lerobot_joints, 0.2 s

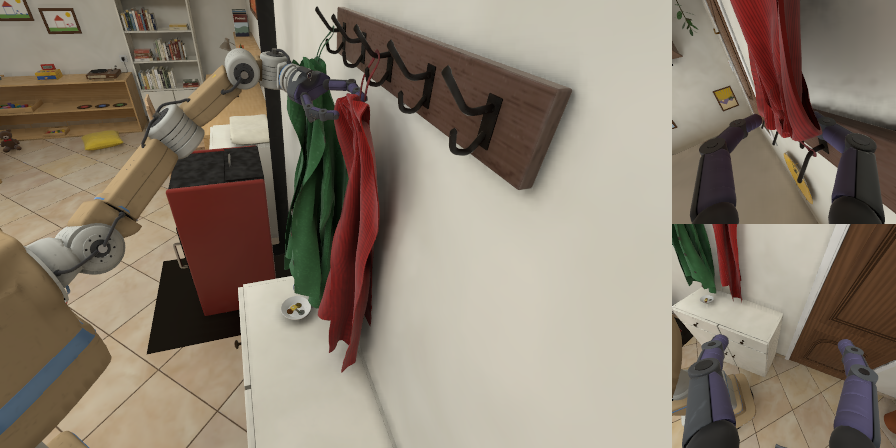R joints 77 74 -17 132 -71 31 -165, 332 -227 1498, 46 75 -47, 88 -46 12, 126, tips 0 -74 146, 0 74 147. L joints 23 117 2 48 -42 66 -19, 358 653 1691, 95 -32 -7, 32 91 25, 53, tips 0 36 146, 0 -34 147. Torso joints 752. Camera 659 78 1900, -39 70 -60, 87 50 2
{"right_j1.pos": 77.4, "right_j2.pos": 74.0, "right_j3.pos": -16.5, "right_j4.pos": 131.6, "right_j5.pos": -71.0, "right_j6.pos": 31.3, "right_j7.pos": -165.0, "right_grip.pos": 100, "right_thumb_x.pos": 0.0, "right_thumb_y.pos": -74.4, "right_thumb_z.pos": 146.1, "right_index_x.pos": 0.0, "right_index_y.pos": 73.6, "right_index_z.pos": 146.7, "left_j1.pos": 22.7, "left_j2.pos": 116.9, "left_j3.pos": 2.2, "left_j4.pos": 48.3, "left_j5.pos": -41.9, "left_j6.pos": 65.7, "left_j7.pos": -19.1, "left_grip.pos": 42, "left_thumb_x.pos": 0.0, "left_thumb_y.pos": 35.8, "left_thumb_z.pos": 146.0, "left_index_x.pos": 0.0, "left_index_y.pos": -33.8, "left_index_z.pos": 146.5, "t1.pos": 751.8}

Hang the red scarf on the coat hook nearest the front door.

{"right_j1.pos": 77.3, "right_j2.pos": 74.0, "right_j3.pos": -16.5, "right_j4.pos": 131.7, "right_j5.pos": -71.0, "right_j6.pos": 31.3, "right_j7.pos": -165.0, "right_grip.pos": 100, "right_thumb_x.pos": 0.0, "right_thumb_y.pos": -74.4, "right_thumb_z.pos": 146.1, "right_index_x.pos": 0.0, "right_index_y.pos": 73.6, "right_index_z.pos": 146.8, "left_j1.pos": 22.6, "left_j2.pos": 116.7, "left_j3.pos": 2.6, "left_j4.pos": 48.5, "left_j5.pos": -41.8, "left_j6.pos": 65.3, "left_j7.pos": -18.8, "left_grip.pos": 39, "left_thumb_x.pos": 0.0, "left_thumb_y.pos": 34.2, "left_thumb_z.pos": 145.9, "left_index_x.pos": 0.0, "left_index_y.pos": -33.0, "left_index_z.pos": 146.5, "t1.pos": 751.8}
